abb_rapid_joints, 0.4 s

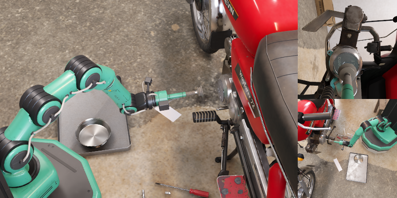R joints 9 56 15 84 38 -74 77, 701 -266 331, 70 -71 7, -7 3 100, 40. Torso joints 38. Camera -318 -809 1577, 53 41 -75, 59 -80 -2
MoveAbsJ [9.1,56.2,15.1,84.1,37.8,-74.3,76.8], vmax, fine, tool0;
g_MoveTo 40.0;
Set_torso [38.4];

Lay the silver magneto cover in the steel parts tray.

MoveAbsJ [13.2,61.9,11.7,75.0,35.2,-67.8,74.2], vmax, fine, tool0;
